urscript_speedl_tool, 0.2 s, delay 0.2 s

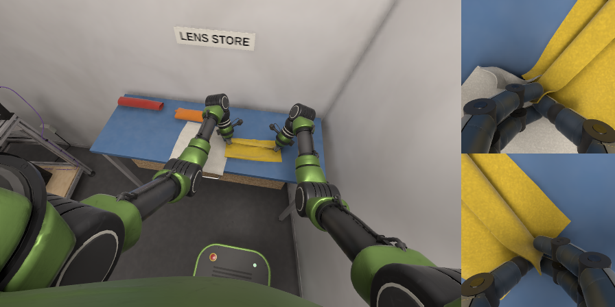R 237 800 517, 4 97 24, 67 -21 71, 0, tips 0 -5 146, 12 4 147, -12 4 148. L -18 799 562, 4 97 24, 39 21 -90, 0, tips 0 4 145, 12 -4 147, -12 0 146. Base. Camera 1670, 0 86 51, 100 0 0

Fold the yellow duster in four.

speedl(in_tool([0.000, 0.000, 0.000, 0.00, 0.00, 0.00]), a=5) # right
rq_move(255) # right
set_thumb([0.000, 0.000, 0.000]) # right
set_index([0.000, 0.000, 0.000]) # right
set_middle([0.000, 0.000, 0.000]) # right
speedl(in_tool([-0.001, 0.001, -0.002, 0.00, 0.00, 0.00]), a=5) # left
rq_move(255) # left
set_thumb([0.000, 0.000, 0.000]) # left
set_index([0.000, 0.000, 0.000]) # left
set_middle([0.000, 0.000, 0.000]) # left
set_base([0.000, 0.000, 0.00])
